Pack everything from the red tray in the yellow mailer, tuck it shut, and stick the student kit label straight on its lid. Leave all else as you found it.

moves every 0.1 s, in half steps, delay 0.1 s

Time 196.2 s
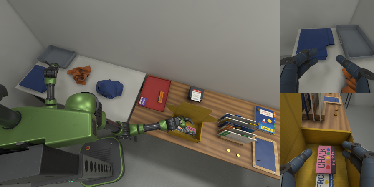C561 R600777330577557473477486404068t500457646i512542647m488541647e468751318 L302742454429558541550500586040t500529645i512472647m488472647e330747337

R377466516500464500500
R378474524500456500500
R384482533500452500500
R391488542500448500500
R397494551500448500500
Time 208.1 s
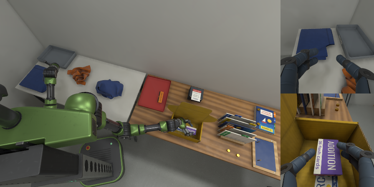C561 R603787330577557472475486404055t500463645i512531646m488540647e470751318 L302742454429558541550500586040t500529645i512472647m488472647e330747337

hold
Ri500502500
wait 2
R500480498t500505500i500495500m500495499
R498460498
R489436498
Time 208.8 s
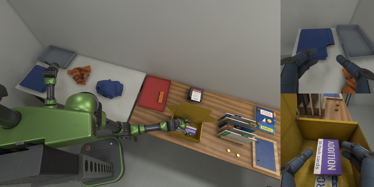C561 R603786330577557472475486404061t500460645i512538646m488539647e470751318 L302742454429558541550500586040t500529645i512472647m488472647e330747337

R471424499500498500500i500499500
R435428500500492500500t500505500i500496500m500496500
R401440504500482498500t500501500i500499500m500499500
R378456510500470498500t500505500i500496500m500496500
R373466515499458496500t500499500i500501500m500500501
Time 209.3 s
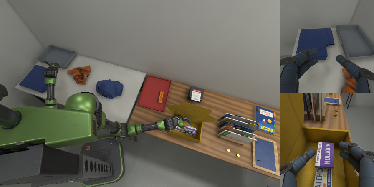C561 R595774330578557475479486403052t500465645i512534646m488535646e463753317 L302742454429558541550500586040t500529645i512472647m488472647e330747337

R374474524499452496500
R380482534501450496500i500501500
R386490549501448496500
R394498560501448496500
R402506573499448496500
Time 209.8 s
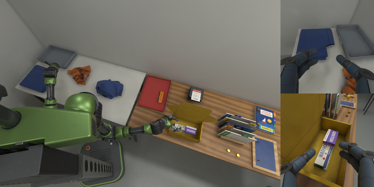C561 R568769337584555503512486402053t500465645i512534646m488535647e439757315 L302742454429558541550500586040t500529645i512472647m488472647e330747337

R412512581499448496500
R419518588500448498500
R426522591502448498500
R432526594502448498500
R439530597501448496500
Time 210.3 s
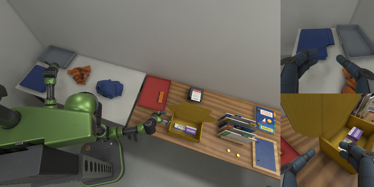C561 R553772353580553529543485411053t500465645i512534646m488535647e431756314 L302742454429558541550500586040t500529645i512472647m488472647e330747337

R448532602499448496500
R458534606500448498500
R473532610500448498500
R488530613502448498500
R504528615502448498500
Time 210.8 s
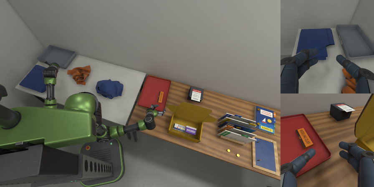C561 R542778375566552555571483431053t500465645i512534646m488535647e434756314 L302742454429558541550500586040t500529645i512472647m488472647e330747337

R515526617502450498500
R523526620500454498500
R527526619500462498500
R527524603500472498500
R521520578
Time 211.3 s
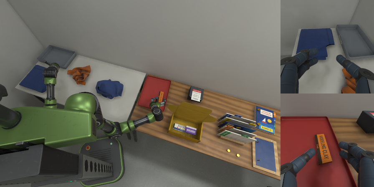C561 R545785399545550574589482458053t500465645i512534646m488535647e454755321 L302742454429558541550500586040t500529645i512472647m488472647e330747337

R512512547
hold
hold
hold
hold
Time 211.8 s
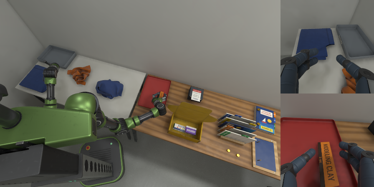C561 R547788410540550577592481464053t500465645i512534646m488535647e462753326 L302742454429558541550500586040t500529645i512472647m488472647e330747337

hold
R499512496
R499526496
R497536496
R497538496
R497534496502500500500
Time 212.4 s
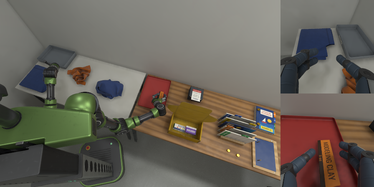C561 R547791410540550577592481465053t500465645i512534646m488535647e463753326 L302742454429558541550500586040t500529645i512472647m488472647e330747337

R497530496
hold
R500508498
hold
Rt500504500i500496500m500495499
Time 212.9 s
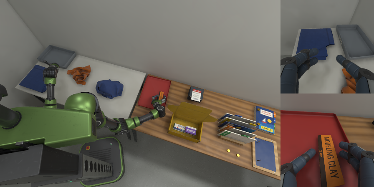C561 R547796410540549578592482464053t500465645i512534646m488535647e463752326 L302742454429558541550500586040t500529645i512472647m488472647e330747337

Rt500511500i500488500m500488499
Rt500511501m500488500
R500504498498500498500t500511500i500490500m500490500
Rt500500499i500501500m500500499
Rt500503498i500500499m500497498
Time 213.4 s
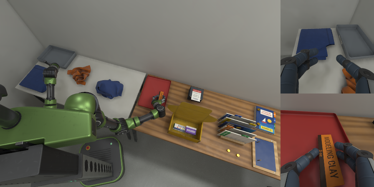C561 R547796410540549578592482465035t500473646i512523646m488526647e463752326 L302742454429558541550500586040t500529645i512472647m488472647e330747337

Rt500506498i500498499m500494498
hold
R499498496t500508499i500495499m500492499
R499480496i500496499m500491498
R499458492t500508498i500496499m500490498
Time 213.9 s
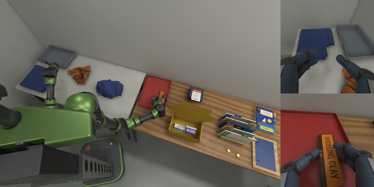C561 R547796410540549577592481465033t500474645i512521646m488527646e463752326 L302742454429558541550500586040t500529645i512472647m488472647e330747337

R493440469500502500500t500506499i500498500
R482436438500506500500t500503500i500502501m500492499
R472446403500518500500t500502500
R467458382500532500500t500504499i500502500
R465466372502542500500t500506498i500499500m500492498
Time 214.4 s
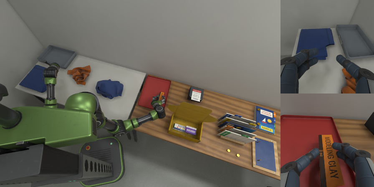C561 R545787402542550576590481462032t500474645i512520646m488526647e457754322 L302742454429558541550500586040t500529645i512472647m488472647e330747337

R467470372502548498500t500507498
R472468375502552498500t500508498i500498500m500491498
R476466376500552500500i500498499m500489497
R486460377500554500500t500508498
R497456379500552500500t500509498i500498499m500488497
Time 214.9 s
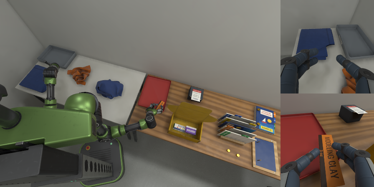C561 R540781376564550558574481435031t500475645i512518645m488527647e433756314 L302742454429558541550500586040t500529645i512472647m488472647e330747337

R515454382500554498500
R532456387500554498500
R554460394500554500500
R571466401500554500500
R587472413500552500500
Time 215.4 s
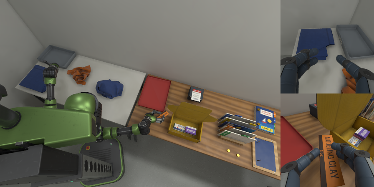C561 R545772350582550528542481411029t500475645i512517644m488527647e423755314 L302742454429558541550500586040t500529645i512472647m488472647e330747337

R599480423500552498500
R609488436500554500500
R617492447500554500500
R623498462500554500500
R627504471500552498500
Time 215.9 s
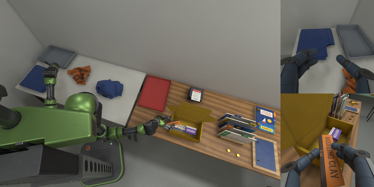C561 R564769337587550500510481402029t500475645i512517644m488527647e434756314 L302742454429558541550500586040t500529645i512472647m488472647e330747337

R633510483500548498500
R632512487500540498500
R618512491500528500500
R594512495500518500500
R558506497
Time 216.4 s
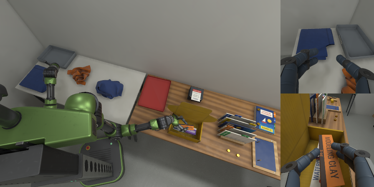C561 R592771331582550472478481404029t500475645i512517644m488527647e460754318 L302742454429558541550500586040t500529645i512472647m488472647e330747337

hold
hold
R500498498
hold
hold
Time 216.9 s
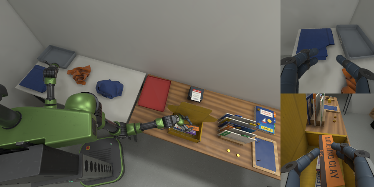C561 R598772331581550469476481405029t500475645i512517644m488527647e463753318 L302742454429558541550500586040t500529645i512472647m488472647e330747337

hold
R500518498
R500538498
R500552498
R498552498
R498546498
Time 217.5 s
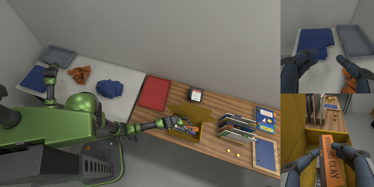C561 R598778331581550469476481405029t500475645i512517644m488527647e463753318 L302742454429558541550500586040t500529645i512472647m488472647e330747337

R498540498t500506498m500491498
R498528498t500502499m500497499
Rt500499500i500501500m500501500
Rt500498500i500502500m500502500
Rt500497500i500504500m500503500
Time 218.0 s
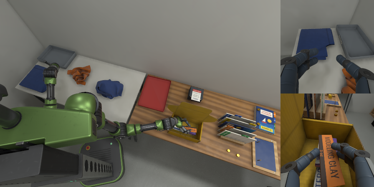C561 R598785331581550469476481405031t500474645i512517644m488528647e463753318 L302742454429558541550500586040t500529645i512472647m488472647e330747337

Rt500496500i500505500m500504500
Rt500493500i500512501m500507499
Ri500512502m500503500
Ri500510502
Ri500506501
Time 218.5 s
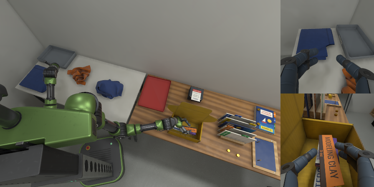C561 R598785331581550470476481405046t500468645i512527645m488534647e463753318 L302742454429558541550500586040t500529645i512472647m488472647e330747337

hold
hold
R500480498t500504500i500496500m500495499
R496462499
R474444500502498500500t500501500i500499500m500499500
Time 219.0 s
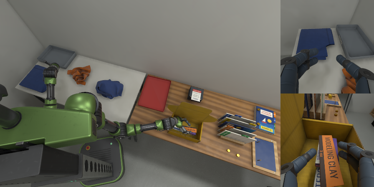C561 R598783331581550469476481405045t500469645i512530646m488530646e463753318 L302742454429558541550500586040t500529645i512472647m488472647e330747337

R444440503502496500500t500503500i500498500m500497500
R408446507500488502500t500502500m500498500
R383458513500480502500t500503500i500497500
R369468519501468504500t500499500i500500501m500500501
R366474526503460504500t500500501i500499500m500499500
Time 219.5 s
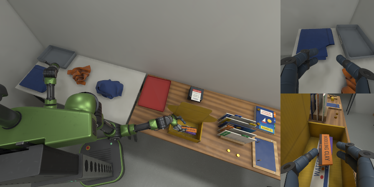C561 R581773334583551478485481403040t500471645i512528647m488528646e448756316 L302742454429558541550500586040t500529645i512472647m488472647e330747337

R372478533503454506500
R377480542503450506500t500501500m500499500
R384482549503448506500
R390484556503448506500
R393488564503448506500
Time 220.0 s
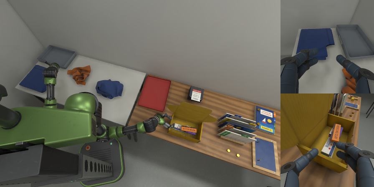C561 R558770342584554504515483403039t500471645i512528647m488528647e432756314 L302742454429558541550500586040t500529645i512472647m488472647e330747337

R398488569503448506500
R400490573505448505500
R403490576505448505500
R406492580503448508500
R408490582503448508500
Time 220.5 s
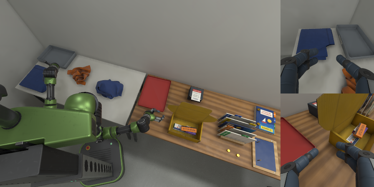C561 R538767357576556533549486414039t500471645i512528647m488528647e422755313 L302742454429558541550500586040t500529645i512472647m488472647e330747337

R410490583503448508500
R410488583503448506500
R410486583503448506500
R410486583503448506500
R410486581503448508500
